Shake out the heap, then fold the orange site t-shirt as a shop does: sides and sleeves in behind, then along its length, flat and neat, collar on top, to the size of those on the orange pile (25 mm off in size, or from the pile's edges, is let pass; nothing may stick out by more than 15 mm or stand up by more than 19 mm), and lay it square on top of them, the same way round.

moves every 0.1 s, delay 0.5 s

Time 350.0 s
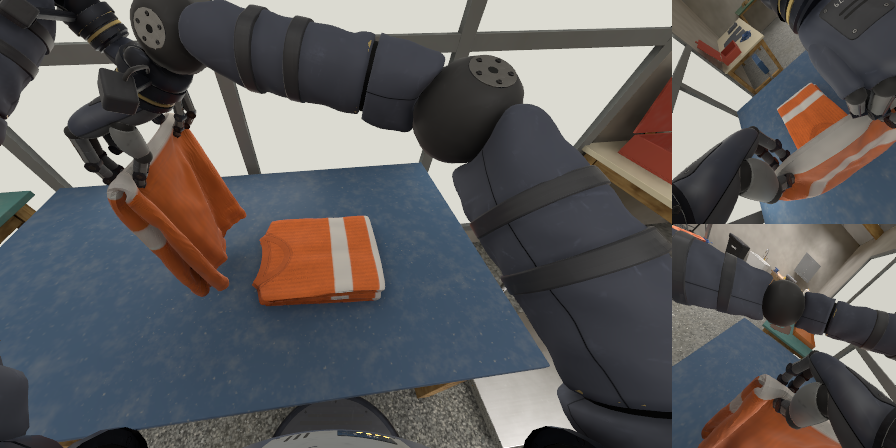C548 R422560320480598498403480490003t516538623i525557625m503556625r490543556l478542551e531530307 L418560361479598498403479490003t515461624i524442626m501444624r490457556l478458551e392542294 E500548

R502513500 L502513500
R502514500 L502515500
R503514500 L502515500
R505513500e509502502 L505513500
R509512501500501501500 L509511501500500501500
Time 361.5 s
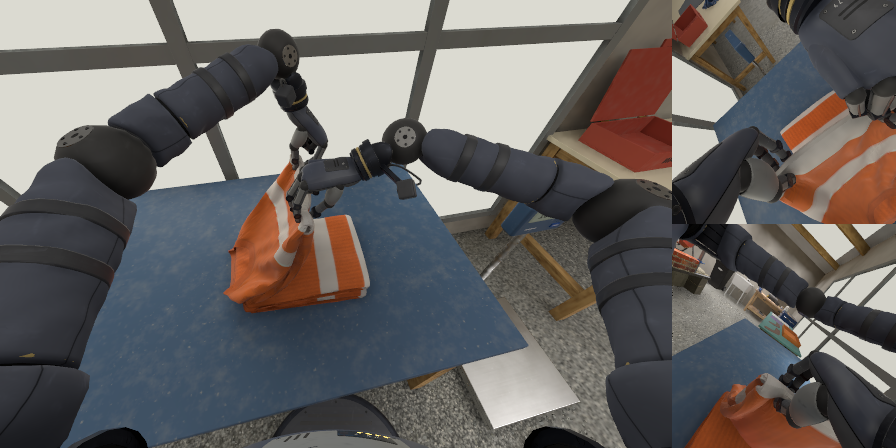C548 R483587328458590493411457485003t515539623i522558626m503556625r490543556l478542551e596562305 L476587368458591492411458485002t517462624i526444626m501446624r490457556l478458551e425548312 E500548

R483500496500496500500 L477499494500495500500 B500500476
R483499495500495500500e484498506 L477499493500495500500 B500500476
R482499495500495500500 L476500493499495500500 B500500477
R482500495501496500500 L476500493499496500500e480497489 B500500477
R483500495500496501500 L477499493500496500500e481498490 B500500478
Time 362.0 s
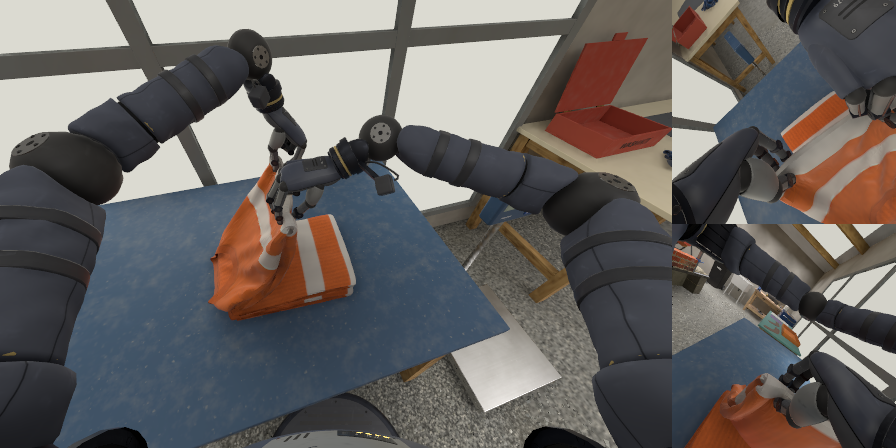C548 R474587326459591489412458478003t515539623i522558626m503556625r490543556l478542551e587563309 L464587366459591489412458477002t517462624i526444626m501446624r490457556l478458551e414550309 E500548

R484499494500496501500 L478498493500496500500e482501490 B500500479
R485499494500496500500 L479499492500495500500e482501489 B500500480
R485500494500496500500 L479500492500495500500 B500500481
R485499495500496500500 L480499492500496500500 B500500483
R486500495500496500500 L482499493500497500500 B500500485
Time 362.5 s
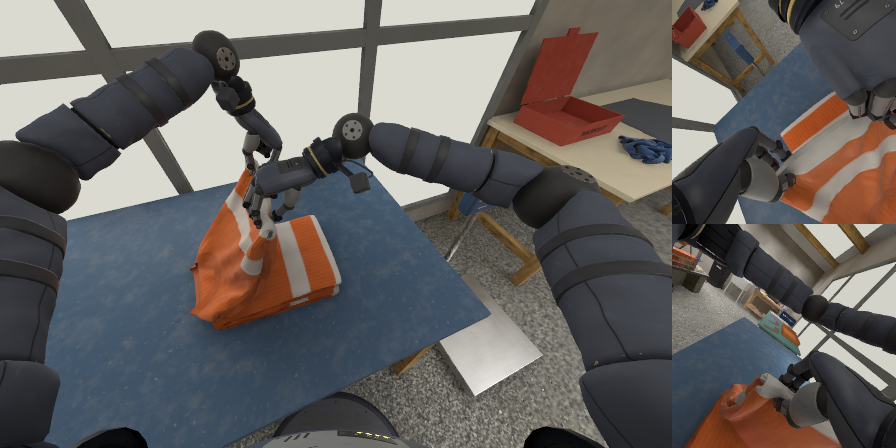C548 R465587323460590486415457470003t515539623i522558626m503556625r490543556l478542551e577563313 L451587362460591486415458470002t517462624i526444626m501446624r490457556l478458551e403549303 E500548

R488500494500497500500 L483500493500497500500 B500500487
R490500495500497500500 L485500493500497500500 B500500488
R491499496500497500500 L487499494500497500500 B500500490
R492499496500498500500 L489499495500497500500 B500500492
R493499496500498500500 L491500496 B500500495
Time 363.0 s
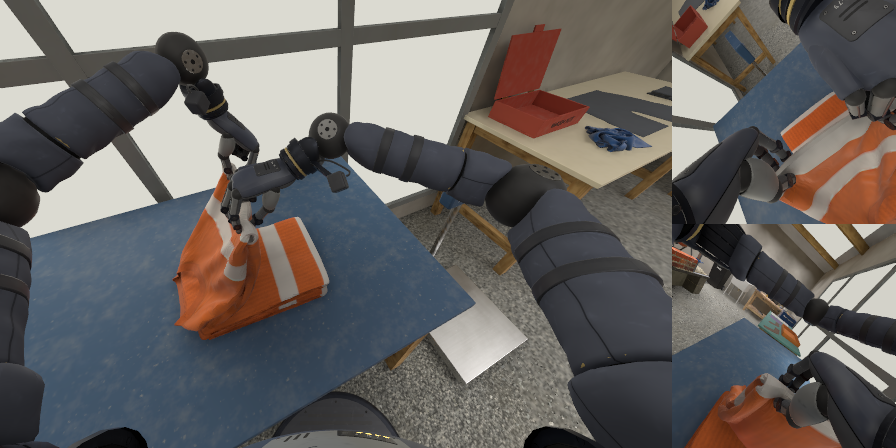C548 R457587320461590483417457464003t515539623i522558626m503556625r490543556l478542551e568564314 L440587358462591483417458463002t517462624i526444626m501446624r490457556l478458551e394550297 E500548

R494500497 L492500496500499500500 B500500497
R495500498500499500500e497496500 L494500497500499500500
R497500498e498498500 L496500497
R498499499500499501500e498500500 L497500498500499500500
R499500499
